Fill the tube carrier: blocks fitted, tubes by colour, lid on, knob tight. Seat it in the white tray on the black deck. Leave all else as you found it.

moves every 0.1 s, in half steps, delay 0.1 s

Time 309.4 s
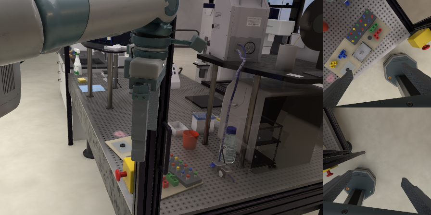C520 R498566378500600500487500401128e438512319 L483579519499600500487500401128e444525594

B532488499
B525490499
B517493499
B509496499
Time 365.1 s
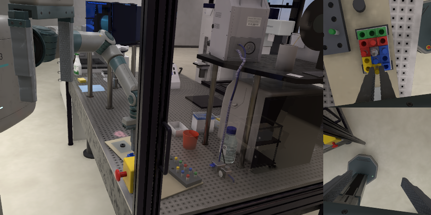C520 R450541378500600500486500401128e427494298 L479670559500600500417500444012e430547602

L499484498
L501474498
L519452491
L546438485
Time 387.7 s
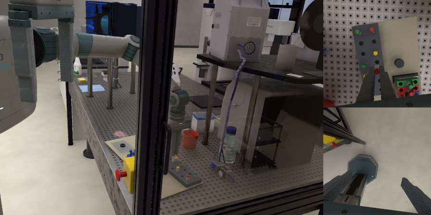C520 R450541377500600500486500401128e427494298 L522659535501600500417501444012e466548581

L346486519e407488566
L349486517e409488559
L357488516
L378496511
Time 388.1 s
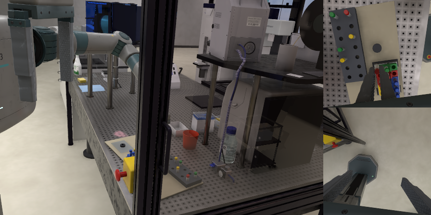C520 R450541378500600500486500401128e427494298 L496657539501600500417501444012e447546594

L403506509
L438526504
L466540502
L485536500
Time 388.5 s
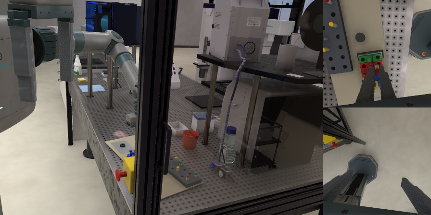C520 R450541377500600500486500401128e427494298 L484659540500600500417500444012e440546598

hold
hold
hold
hold
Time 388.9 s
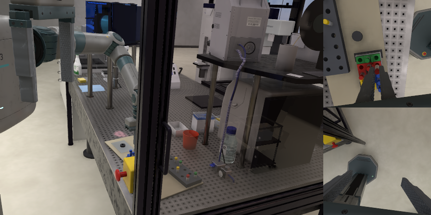C520 R450541377500600500486500401128e427494298 L484662540500600500417500444012e441548597

hold
L499518498
L499536498
L499546498
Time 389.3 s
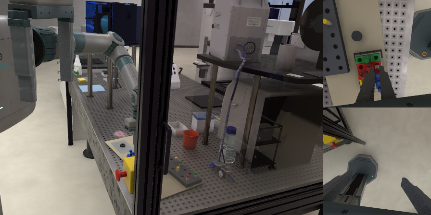C520 R450541377500600500486500401128e427494298 L483665540500600500417500444012e442549597

L499542498501502498500
L496528499
L496514499
hold
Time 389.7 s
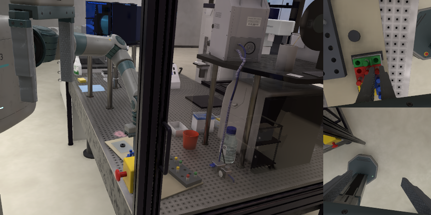C520 R450541377500600500486500401128e427494298 L484670540500600500417500444012e444551595

hold
hold
hold
L498498499500500500510
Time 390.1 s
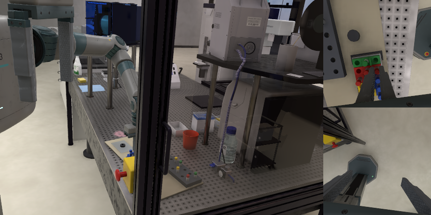C520 R450541377500600500486500401128e427494298 L483670540500600500417500444012e444551595

L498492499500500500504
L498468499
L502446499
L521440498
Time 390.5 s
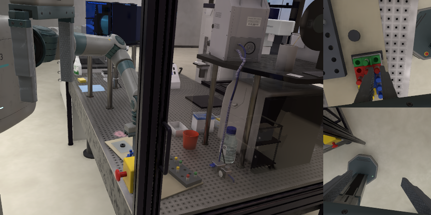C520 R450541377500600500486500401128e427494298 L484667540500600500417500444016e443550596

L549452498e522482490
L588478499e554488472
L621500499500500500509
L649514498
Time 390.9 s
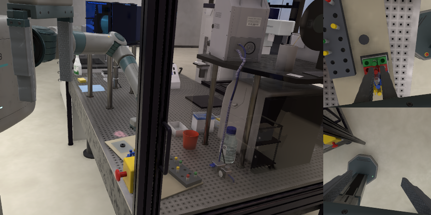C520 R450540377500600500486500401128e427494298 L492662540500600500417500444016e445548596

L663520499
L665522499e605520421
L659520499e600522417
L635518501
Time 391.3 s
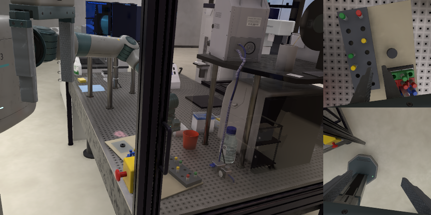C520 R450541377500600500486500401128e427493298 L520666540499600500417499444025e463550583

L606516500
L567524499
L534532500
L513528500
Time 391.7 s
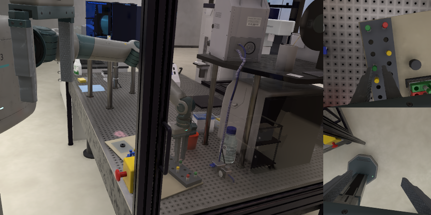C520 R450541377500600500486500401128e427493298 L534670540500600499417499444025e471554574

hold
hold
hold
hold
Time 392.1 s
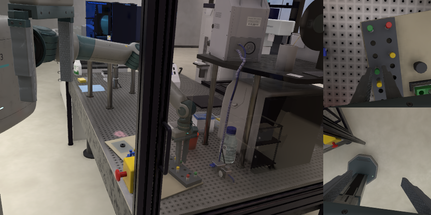C520 R450541377500600500486500401128e427493298 L534672540500600500417500444025e472556573

L496498499502500501475
hold
hold
hold
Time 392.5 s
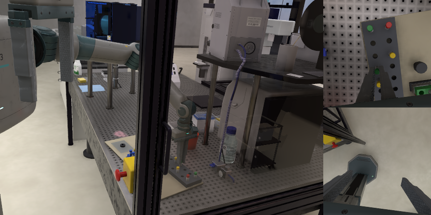C520 R450541377500600500486500401128e427494298 L534672540500600500417500444012e472556573

L498490499
L498456499
L494420498
L476416497e479452529
L447434495
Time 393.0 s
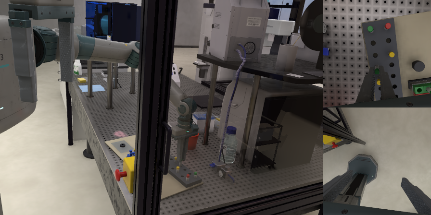C520 R450541377500600500486500401128e427494298 L534668540500600501417501444012e471553575

L414458489
L383474488
L359478483
L345480481e421484562
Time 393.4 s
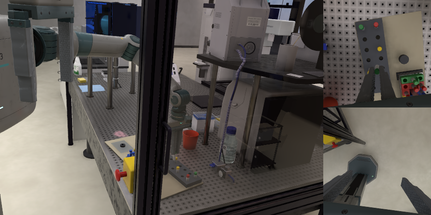C520 R450541377500600500486500401128e427493298 L524659539501600501417501444012e464547582

L341482480e420488558
L347484481e424492550
L370492482e439500538
L396504486e457504525
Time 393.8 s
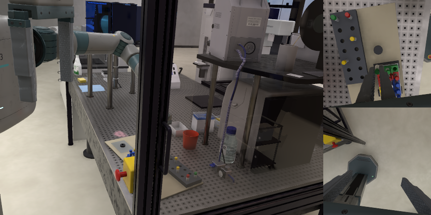C520 R450540377500600500486500401128e427494298 L498656537501600501417501444012e449546593

L434526491e483512509
L464540495e503516497
L484538497e511516493
L494522498e510506495
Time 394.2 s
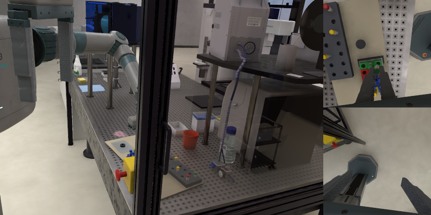C520 R450541377500600500486500401128e427494298 L487659535500600501417500444012e447547595

hold
hold
hold
hold
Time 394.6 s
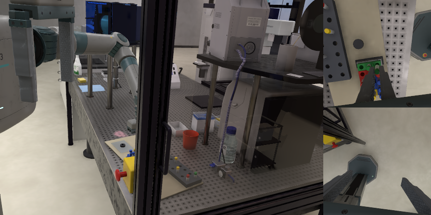C520 R450541377500600500486500401128e427493298 L487662535500600500417500444012e447548594

L499518498
L499536498
L499546498
L498542499
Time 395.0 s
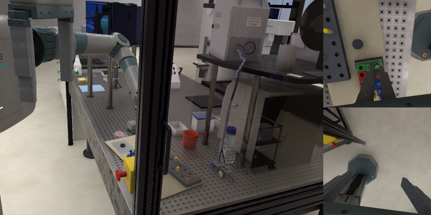C520 R450541377500600500486500401128e427494298 L487665535500600501417500444012e448549593

L498528499498500499500
hold
L498504499
hold
